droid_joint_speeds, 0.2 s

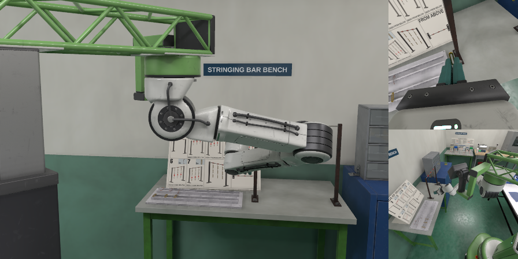R joints 46 82 -119 127 6 -57 -90, 854 161 964, 73 35 -58, 42 -91 -2, 7. Torso joints 427. Base. Camera -325 -743 1337, 69 71 -14, 71 -70 0

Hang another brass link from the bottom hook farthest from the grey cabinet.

[0.42, -0.32, 0.03, -0.48, -0.84, 0.96, -0.14, 1.00, 0.000, 0.000, 0.000, 0.00]
